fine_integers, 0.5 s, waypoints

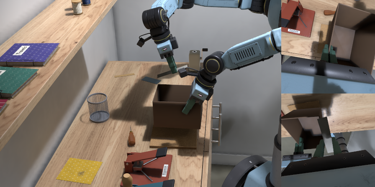R 503 -216 229, -23 19 -95, -59 -80 -2, 25. L 567 -70 141, 34 -33 -88, -71 -70 -1, 2. Camera 1313 828 893, -46 -73 -50, -82 56 -7
50296,-21627,22857,-28484,9336,4270,2542,56654,-6972,14140,26570,-11150,6772,232

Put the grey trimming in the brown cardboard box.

54872,-16332,22414,-27224,11088,5501,2341,56612,-6967,14152,26550,-11143,6772,0
